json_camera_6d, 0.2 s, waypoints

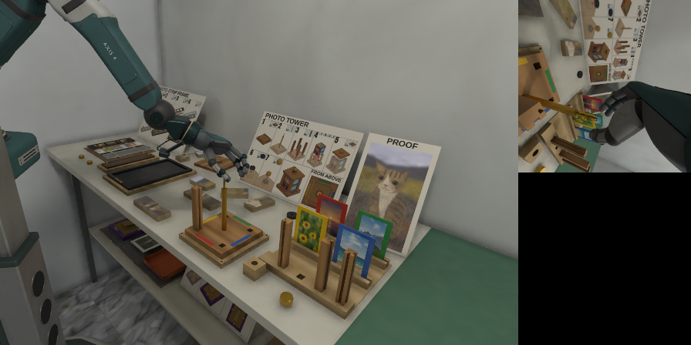R -65 4 840, 54 82 -20, 66 -26 71, 39, tips 15 20 124, 21 74 125, 4 74 126. Base. Camera 535, 5 -92 -39
{"arm": {"position": [-0.065, 0.004, 0.840], "rotation": [-0.523, 0.515, 0.679, 0.657, -0.264, 0.706], "gripper": 0.039, "thumb": [0.015, 0.020, 0.124], "index": [0.021, 0.074, 0.125], "middle": [0.004, 0.074, 0.126]}, "base": [0.000, 0.000, 0.000]}

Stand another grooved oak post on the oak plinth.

{"arm": {"position": [-0.022, -0.007, 0.835], "rotation": [-0.492, 0.513, 0.704, 0.670, -0.292, 0.682], "gripper": 0.039, "thumb": [0.015, 0.020, 0.124], "index": [0.021, 0.074, 0.125], "middle": [0.004, 0.074, 0.126]}, "base": [0.001, 0.000, -0.001]}
